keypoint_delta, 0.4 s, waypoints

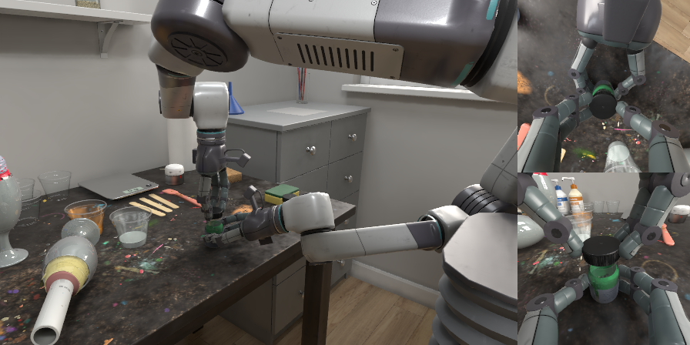R -91 376 755, -86 37 34, 37 0 93, 35, tips 0 -26 145, 12 25 146, -12 25 146. L -96 317 756, 0 100 0, -27 0 -96, 31, tips 0 25 145, 12 -23 147, -12 -22 146. Camera 404, 0 29 96, 100 -2 0

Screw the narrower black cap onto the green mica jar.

R500502500506499514495499487t500514496i500488497m500490497 L500500500504500515496500486t500485495i500512497m500511497
